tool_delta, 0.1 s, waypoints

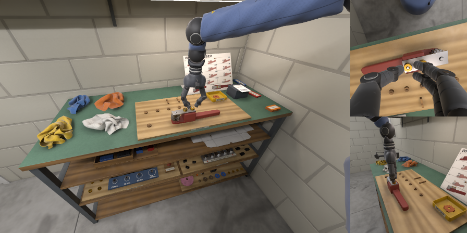R 97 393 637, 0 100 0, -100 0 2, 21, tips 0 -23 177, 15 21 178, -15 21 178. Camera 512, 0 60 80, 100 0 0

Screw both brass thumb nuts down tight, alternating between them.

R500506500500500434501i500500500m500501500
